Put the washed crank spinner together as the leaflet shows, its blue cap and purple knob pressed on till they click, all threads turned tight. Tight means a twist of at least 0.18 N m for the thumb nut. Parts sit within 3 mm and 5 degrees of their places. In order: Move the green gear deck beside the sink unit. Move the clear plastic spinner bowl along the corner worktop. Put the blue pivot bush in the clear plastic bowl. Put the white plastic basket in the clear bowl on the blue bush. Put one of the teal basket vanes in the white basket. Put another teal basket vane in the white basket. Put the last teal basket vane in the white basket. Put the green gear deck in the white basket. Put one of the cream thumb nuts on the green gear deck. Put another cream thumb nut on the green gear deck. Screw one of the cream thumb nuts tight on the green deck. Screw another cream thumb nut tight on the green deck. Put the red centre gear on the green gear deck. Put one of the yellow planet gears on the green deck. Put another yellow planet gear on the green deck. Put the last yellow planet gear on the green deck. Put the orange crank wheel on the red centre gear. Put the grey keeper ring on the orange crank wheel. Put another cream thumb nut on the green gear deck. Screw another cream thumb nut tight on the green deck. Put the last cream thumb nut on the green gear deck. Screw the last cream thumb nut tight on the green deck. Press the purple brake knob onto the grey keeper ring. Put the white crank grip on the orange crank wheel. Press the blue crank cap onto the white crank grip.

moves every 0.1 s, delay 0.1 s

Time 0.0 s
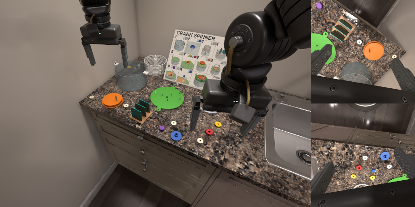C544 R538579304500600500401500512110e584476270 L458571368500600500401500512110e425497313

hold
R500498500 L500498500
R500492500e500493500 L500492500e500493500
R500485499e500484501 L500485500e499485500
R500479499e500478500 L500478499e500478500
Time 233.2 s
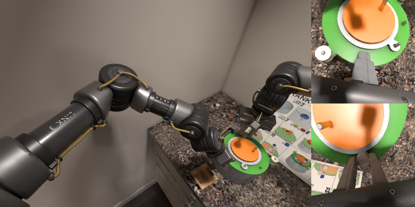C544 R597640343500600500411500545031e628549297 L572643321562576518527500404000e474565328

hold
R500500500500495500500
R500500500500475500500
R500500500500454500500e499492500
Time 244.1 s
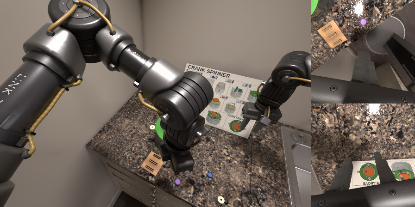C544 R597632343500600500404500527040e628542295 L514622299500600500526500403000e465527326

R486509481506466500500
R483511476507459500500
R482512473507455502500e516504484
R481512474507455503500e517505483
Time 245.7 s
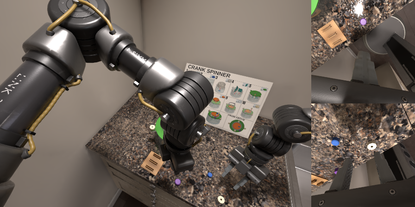C544 R567652297468591474563500423040e637554288 L514621299500600500526500403000e465527326

R488510474494462504500
R492507481496471503500e471503526
R496504488498484501500e482500516
R499501496499495500500
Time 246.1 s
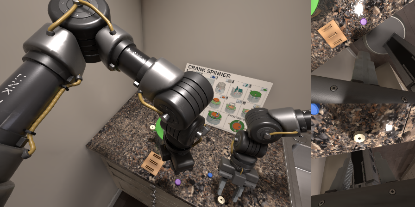C544 R563656286481587454593500463040e624558300 L515622299500600500526500403000e466528325

hold
hold
R500510501
R499521501e498520501
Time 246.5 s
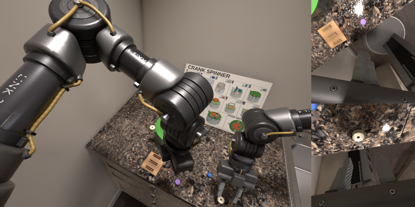C544 R563656286482586453593500464040e621558302 L514622299500600500526500403000e465528326

R499526500e500528498
R499525501
R500520501501500500500
R500515499
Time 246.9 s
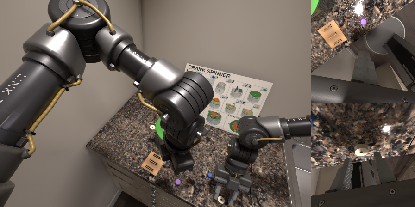C544 R563667287482586453593500464040e621567302 L514622299500600500526500403000e465527326

R500508499
hold
hold
R500500500500500500460
hold
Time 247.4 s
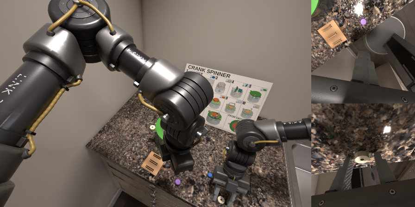C544 R563670286482587453593500464040e620570302 L515622299500600500526500403000e466527326

hold
hold
hold
hold
hold
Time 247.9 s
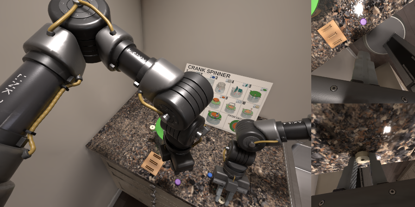C544 R563670286482587453593500464023e620570302 L515622299500600500526500403000e466527326

hold
L497502509499490503500
R499498501 L495504520498479506500
R495491506 L492507532496468508500
R490483514500498500500 L490509540493460510500e492504504
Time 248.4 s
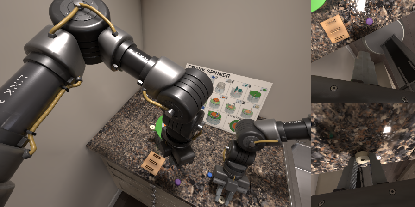C544 R563669287482587453593500464023e620570302 L513623305495600497545500411000e465529327

R482476526500496500500 L490509543491456510500e490506505
R474471536500495500500 L491508544490454509500e490514507
R469468540500495500500 L492509543488454507500
R468468541500494500500 L493509543488455504500e486522509
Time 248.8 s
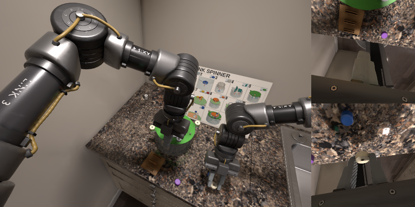C544 R554658298485587453595500470023e612563308 L509627323489597477590500457000e461533329

R469468542500494500500 L495509543488455502500e485521508
R469468541500494500500 L496508543487455500500
R470468541500495500500 L497508544487454498500
R470469541500495500500 L498508546488454496500
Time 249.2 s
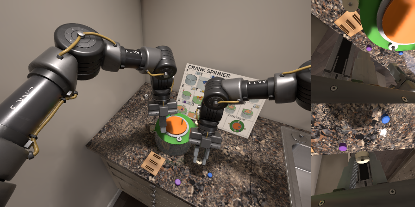C544 R541644316489587451598500478023e594552315 L507630341510590457598500522000e454543332

R470469540500494500500 L498508547489455493500
R470470539500494500500 L498507547490456492500
R476476532500496500500 L498505539493464492500
R483482522500497500500 L499504529496473494500
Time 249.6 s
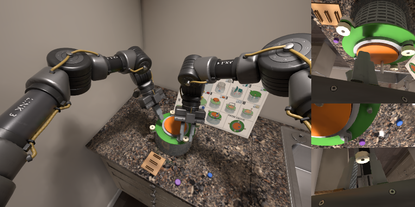C544 R528632333492586450599500486023e570543318 L506633360546580461564501576000e443557335

R492491511 L501502516498485496500
hold
hold
hold
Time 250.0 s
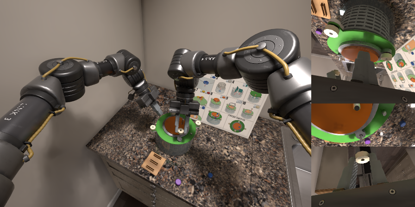C544 R525628337493586450599500488023e557541318 L506634366556576468549500587000e435564335

R500500500
hold
hold
L499499499
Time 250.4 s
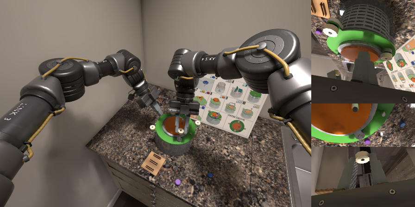C544 R525628337493586450599500487023e557541318 L506634366556576468549500587000e435564335

hold
hold
hold
hold
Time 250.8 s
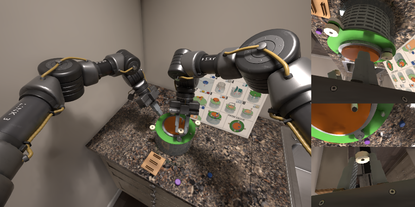C544 R525628337493586450599501487023e557541318 L505634366556576468549500587000e434564335

R500506500
R501512500
R501515499
R501515500501500500500
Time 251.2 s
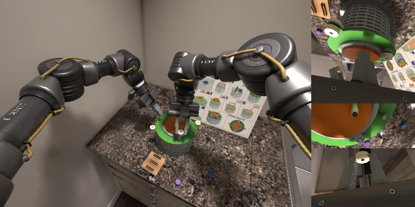C544 R525632337493586450599500487023e557543318 L506634366556576468549500587000e434564335

R500513500
R500510500
R500506500
hold
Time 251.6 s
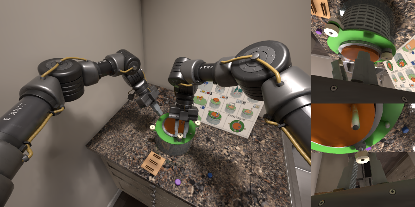C544 R525637337493587450599501487023e557547319 L506634366556576468549500587000e434564335

hold
hold
hold
R501502500 L501511500
R501504500 L501520501
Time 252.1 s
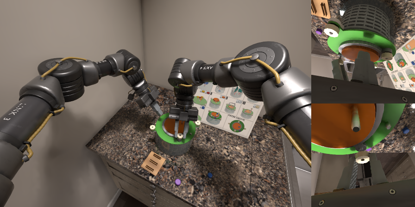C544 R525637337493587451599501487023e557547319 L506634366556576468549500587000e434564335

R501505500 L501521501
R501505500 L501514501
R500503500 L501510500
R500501500 L501507500
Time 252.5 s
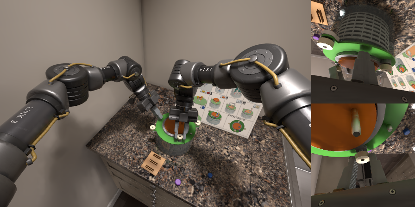C544 R525639337493587450599501487023e557549319 L506642366556576468550500587000e437568334

hold
hold
hold
R500501501500500500512
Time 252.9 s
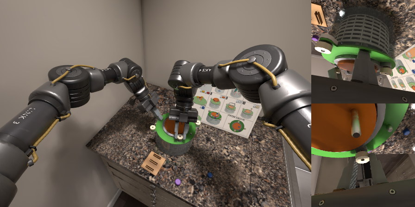C544 R526639337493587451599500487023e557549319 L506643366556576468549500587000e438569335

hold
hold
R500500500
R501500500501496500500
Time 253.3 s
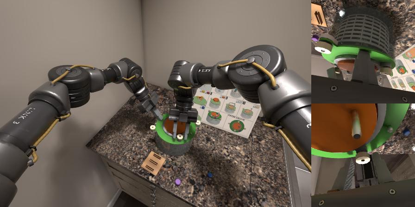C544 R525639337494587451599500487035e557549319 L506643366556576468549500587000e438569335

R503500500504479500500
R504501501508460500500
R504501502510450502500e475483494
R503500503510448504500e492488497
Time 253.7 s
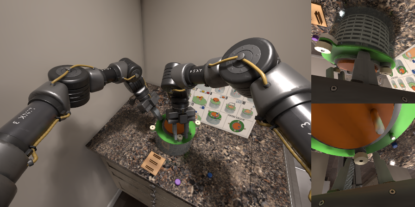C544 R527640337511590459596500527035e550545318 L506643366556576468549500587000e438569335

R504500503508448505500e504486498
R503501503507448507500e511485499
R501501504506448508500e519487500
R499500503504449509500e525490501
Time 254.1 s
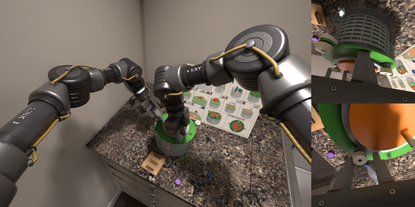C544 R528640339525596485551500586035e550539317 L506643366556576468549500587000e438569335

R498500503502448510500e528492501
R498500502500449511500
R497501500498448511500
R497500499497448510500
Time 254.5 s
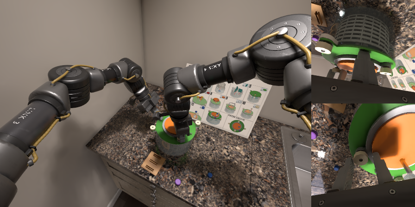C544 R527640339514599503477500597035e561535317 L506643366556576468549500587000e438569335

R497500499495448509500
R498500498494451507464
R499500498495469504500
hold
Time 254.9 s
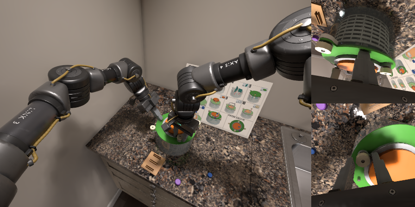C544 R526640338501600501419500559026e568531316 L506643366556576468549500587000e438569335

hold
R500500500500504500500
R500500500500524500500
R500500500500547501500
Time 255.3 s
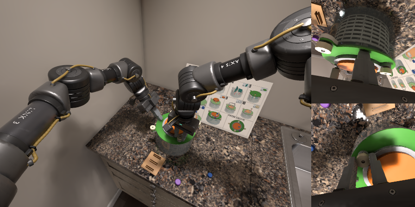C544 R526640338500600500420500560023e569531316 L506643366556576468549500587000e438569335

R500500500500559501500
R500500500500560500500e508510502
R500500500500561500500
R500500500500561500500
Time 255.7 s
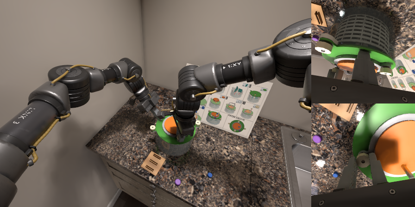C544 R526640338500600500491500600023e572536317 L506643366556576468549500587000e438569335

R500500500500560500500
R500500500500561500500
R500500500501561500500
R500500500501561500500
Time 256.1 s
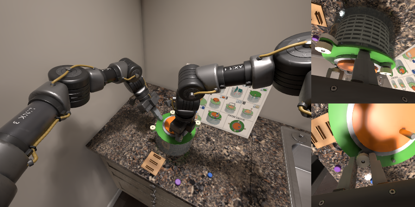C544 R526640338500600500572500570023e576542318 L506643366556576468549500587000e438569335

R500500500500561500500e505511501
R500500500500560500500e504505500
R500500500500560500500e501501500
R500500500500560500500e500500500
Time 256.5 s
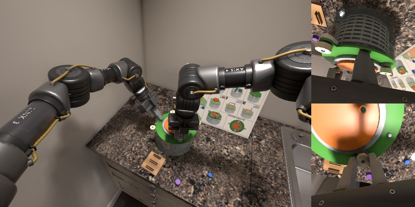C544 R526640338500600500599500488023e578546319 L506643366556576468549500587000e438569335

R500500500500560500500e499498500
R500500500500561500500
R500500500500561500500e500499500
R500500500500560500500e500499500
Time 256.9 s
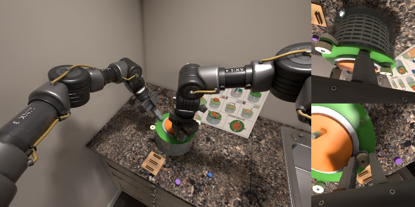C544 R526640338500600500554500416023e578547319 L506643366556576468549500587000e438569335

R500500500500560500500e498498500
R500500500500560500500e500501500
R500500500500560500500e499499500
R500500500500561500500e500501500
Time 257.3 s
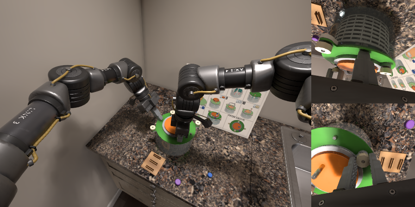C544 R526640338500600500470500405023e578546319 L506643366556576468549500587000e438569335

R500500500500561500500e500500500
R500500500500557500500e500499500
R500500500500536500500
hold
